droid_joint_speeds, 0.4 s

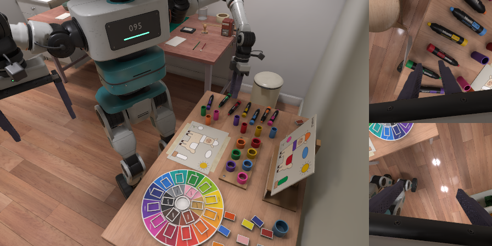R joints -2 114 22 115 -60 96 -149, 336 -381 337, 0 0 -100, 0 -100 0, 128. L joints 59 99 -85 124 -91 57 83, 300 387 61, 8 -21 -97, 86 -47 17, 38. Torso joints 377. Base. Camera 912 -332 759, -59 41 -70, 59 81 -2

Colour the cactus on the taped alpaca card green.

[0.00, 0.00, 0.00, 0.00, 0.00, 0.00, 0.00, 0.00, 0.02, 0.35, -0.34, -0.15, 0.87, -0.42, 0.42, 0.70, 0.000, 0.000, 0.000, 0.000]
